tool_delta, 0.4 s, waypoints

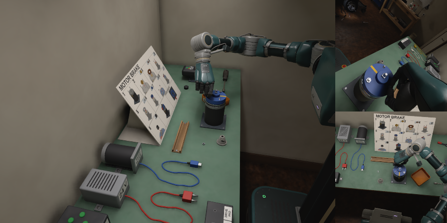R 148 541 843, 1 100 1, 5 1 -100, 0, tips 17 36 106, 19 56 107, 6 43 70, -10 40 63, -21 40 56. Base. Camera 682, -2 59 80, 100 4 0

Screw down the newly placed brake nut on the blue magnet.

R502497500499501601500t502516490i503486491m500500495r500500496l500501497 B500500500
